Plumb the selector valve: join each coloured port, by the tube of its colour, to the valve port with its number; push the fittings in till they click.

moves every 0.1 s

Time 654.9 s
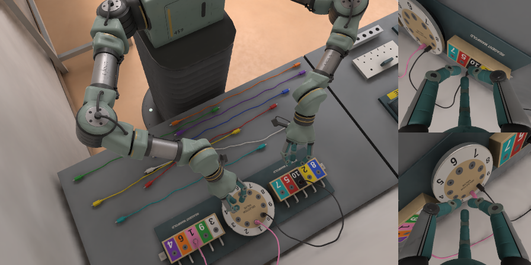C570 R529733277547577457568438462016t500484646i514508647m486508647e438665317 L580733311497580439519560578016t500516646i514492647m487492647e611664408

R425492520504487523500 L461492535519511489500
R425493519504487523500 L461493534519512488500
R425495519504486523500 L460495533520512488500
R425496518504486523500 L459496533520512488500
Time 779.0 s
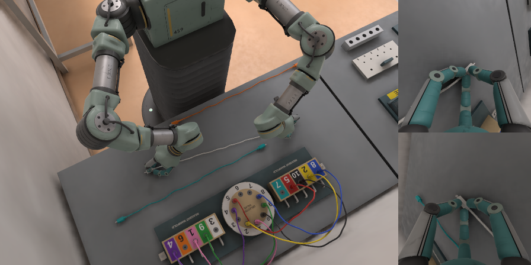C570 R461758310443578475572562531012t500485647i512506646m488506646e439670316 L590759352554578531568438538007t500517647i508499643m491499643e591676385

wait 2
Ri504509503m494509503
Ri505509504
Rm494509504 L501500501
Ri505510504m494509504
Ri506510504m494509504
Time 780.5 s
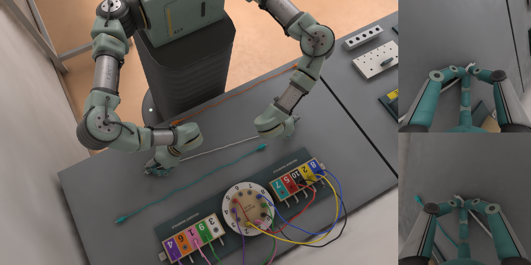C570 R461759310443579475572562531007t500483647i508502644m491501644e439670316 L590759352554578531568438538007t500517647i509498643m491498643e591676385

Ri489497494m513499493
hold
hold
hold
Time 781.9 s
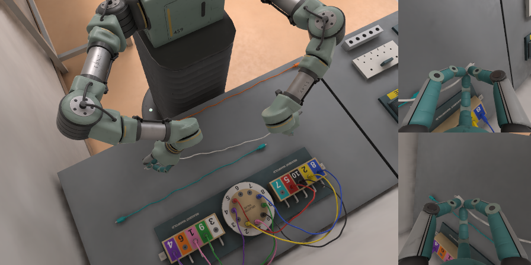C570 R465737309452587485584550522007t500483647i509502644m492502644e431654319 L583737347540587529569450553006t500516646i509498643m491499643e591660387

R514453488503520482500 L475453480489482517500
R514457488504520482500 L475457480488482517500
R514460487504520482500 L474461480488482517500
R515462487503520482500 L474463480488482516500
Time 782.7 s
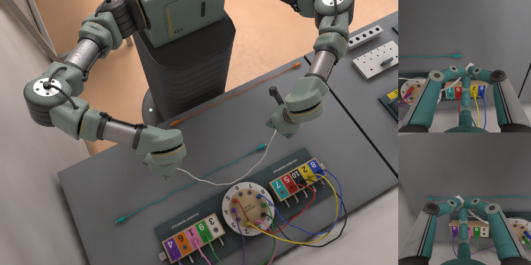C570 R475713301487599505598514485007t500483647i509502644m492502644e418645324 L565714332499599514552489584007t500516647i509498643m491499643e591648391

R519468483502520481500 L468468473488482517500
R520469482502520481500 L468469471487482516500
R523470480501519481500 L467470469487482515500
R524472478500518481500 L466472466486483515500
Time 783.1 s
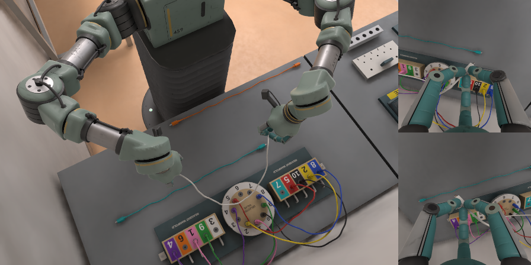C570 R482704295509599508593495465007t500483647i509502644m492502644e415644325 L555705323481598499535508593007t500516647i509498643m491499643e590646391

R527473475499517480500 L466474461484483514500
R530475471497517479500 L468475456482485513500
R533477466494515479500 L471477449480486510500
R535480461491513479500 L476480443478488507500
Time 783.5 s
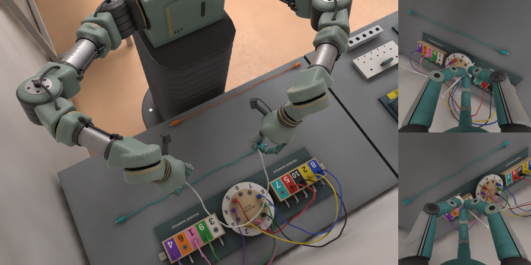C570 R491697286530595502582475449007t500483647i509502644m492502644e415646325 L545697309469593478517528594007t500516647i509498643m491499643e587647389

R537485456487510479500 L481485438477491503500
R538490453484508480500 L488491435475493500500
R538498451481505481500 L494499433474496496500e471518476
R537507452479503483500 L499508434474497493500
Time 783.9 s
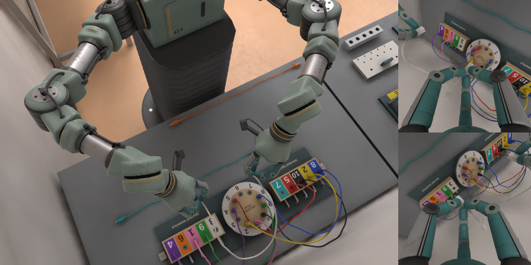C570 R503693271549586486569451447007t500483647i509502644m492502644e418651322 L540693288470583454508551586007t500516647i509498643m491499643e580650383

R534521455478502485500e515529489 L502522437475499491500
R531535459478501487500 L503536443477499490500
R524551469481501490500 L501552455481500491500
R517564480485500492500 L499563469485500492500
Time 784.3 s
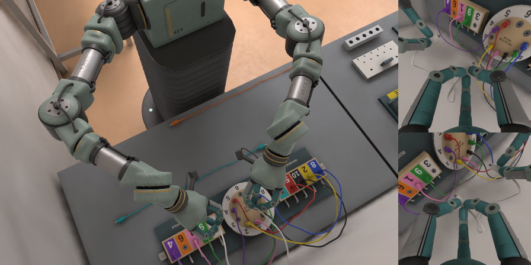C570 R513701256561573468560432458007t500483647i509502644m492502644e422660319 L540702269478572434512569571007t500516647i509498643m491499643e572660376

R509571493490500495500 L496571484490500494500
R503572502493500497500 L494572496493500496500e493543494
R499565508496500498500 L494565504
R498555510e501530499 L494555509
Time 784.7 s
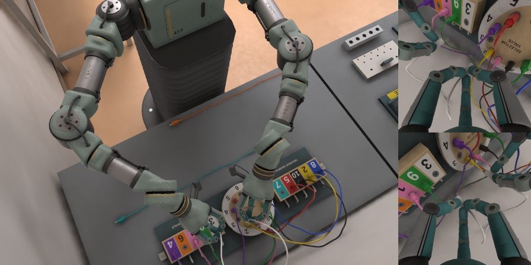C570 R516723254564567461557425465007t500483647i509502644m492502644e421673318 L539723264482567428516574565007t500516647i509498643m491499643e570673374

R498540510e501521500 L495540510
R498527508e502512500 L496528509
R499515506e504508499 L498515506
hold
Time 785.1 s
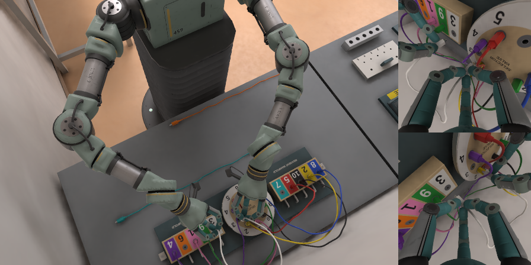C570 R515734256564566461556425465007t500483647i509502644m492502644e420678318 L538735266482567428516575564007t500516647i509498643m491499643e570678374

R500501503
hold
hold
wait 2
R501498503 L500497504
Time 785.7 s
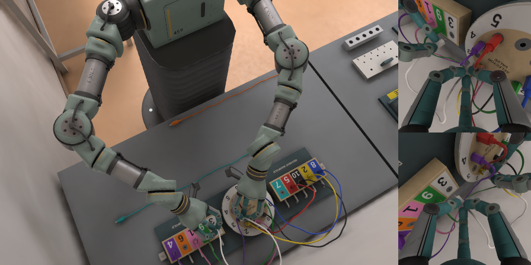C570 R515735256564566461556425465007t500483647i509502644m492502644e420678318 L538735266482567428516575565007t500516647i509498643m491499643e570678374

R501497503 L500497505
hold
hold
hold
hold
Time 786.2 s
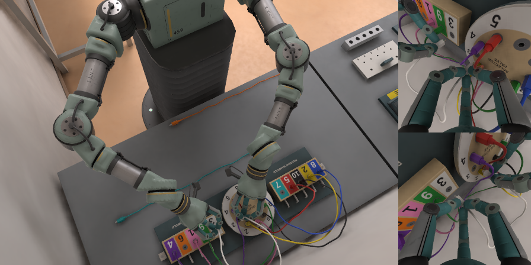C570 R515735256564566461556425465007t500483647i509502644m492502644e420678318 L538735266482567428516575565007t500516647i509498643m491499643e571678374

R500501503 L499500503
R500503503 L497502502
R500506503 L495505502
R500508503499499500500 L494507501
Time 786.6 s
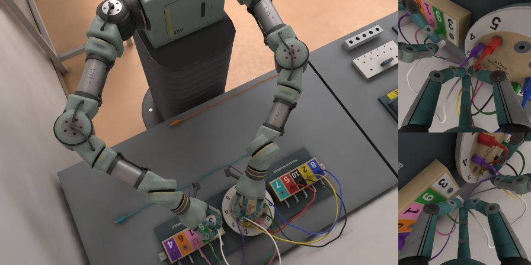C570 R515736257564566461556425465007t500483647i509502644m492502644e420678318 L537736266482567428516575565007t500516647i509498643m491499643e570678374

R500509503 L495508501
R500509503 L496508501
R500508503 L498507502499500499500
R500506502 L499507503
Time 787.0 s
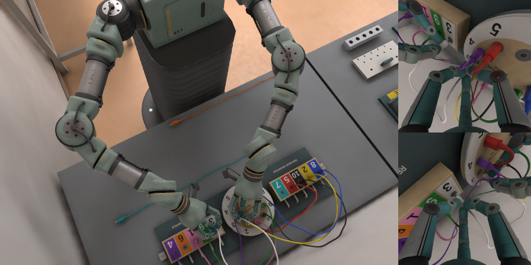C570 R515739257564566461556425466007t500483647i509502644m492502644e420680318 L536739265482566427517575564006t500516647i508498643m491499643e569681373

R501505502 L500506503
R501504502 L500506503
R501505503 L500506503500500500500
R500507503 L500506503
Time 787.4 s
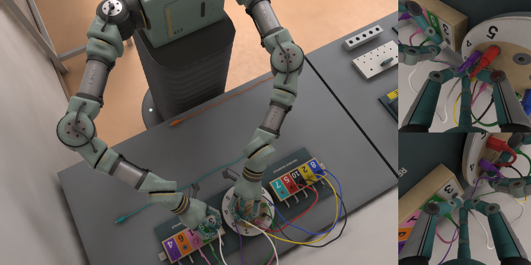C570 R515741257565565461556424467007t500484647i509502644m492502644e421681318 L536741266482566427517575564006t500516647i508497643m491498644e568682373

R499508503 L500508504
R499509502 L500508504
L500508504
hold
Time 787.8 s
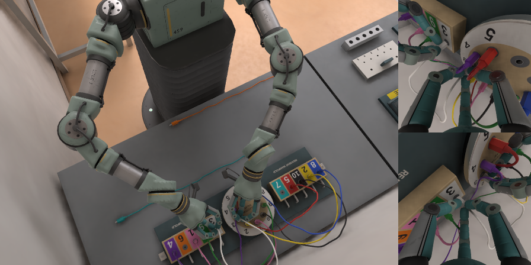C570 R515742257565565461556424467007t500485647i509504644m492504644e421682318 L536742266482566427517575564006t500515646i508496644m491497644e568683373

hold
hold
R499509503 L501509503
R498513503 L501513505
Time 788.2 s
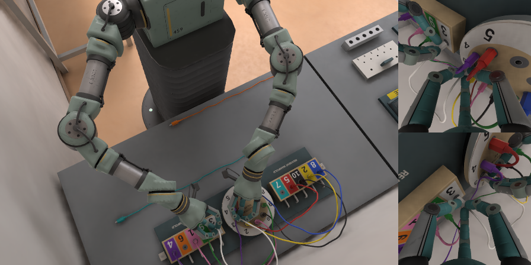C570 R515742257565565460556424467007t500485647i509504644m492505644e421683318 L536742266482566427517575563007t500514646i508495644m491496644e568683373

R497516504 L501516506
R496518503i488493493m512494492 L501518506
R496518503 L501518506
R497516503 L500516505
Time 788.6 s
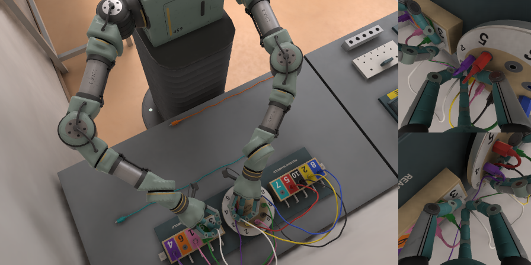C570 R514744257566564460555423467009t500485647i508507644m491507644e420684319 L536744267482565426516576563009t500514646i508492644m491493644e569685374

R497516503 L501515505
R498515502 L500514503
R500510501 L500510502
R501506500 L500505500
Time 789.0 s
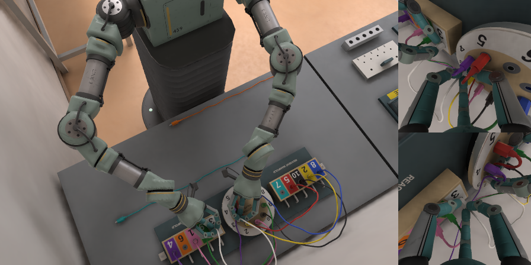C570 R514744258566564460555423468010t500485647i508508645m491508645e420685319 L536744267482565426516576563010t500514646i508490644m491492645e569685374

R502501500 L499500499
R503497499 L499496498
R503495500 L499494499
R502494500 L500493500
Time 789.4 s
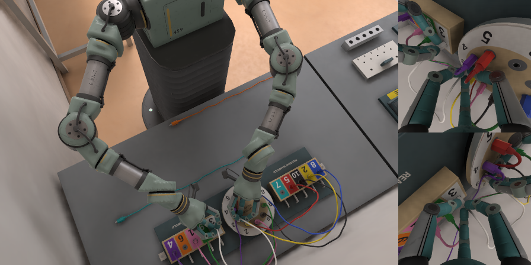C570 R515743257565565461556424467007t500484647i509503644m491503643e421683319 L536743266482566427517575564006t500515646i508496643m491497643e568684373

L500494501
R501495502
hold
Rt500502499i488497494m512498493
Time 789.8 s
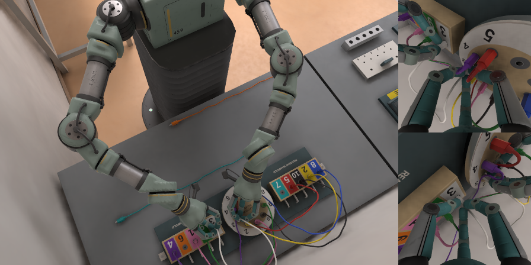C570 R515742257564566461557425466007t500483647i509501644m491502643e421683319 L536742266482567428517575564007t500516647i509498643m491499643e568683373

Li488502494m512502494
Lt500498499
hold
Rt500501500i506507503m495507504 Lt500499500i505493504m494493504
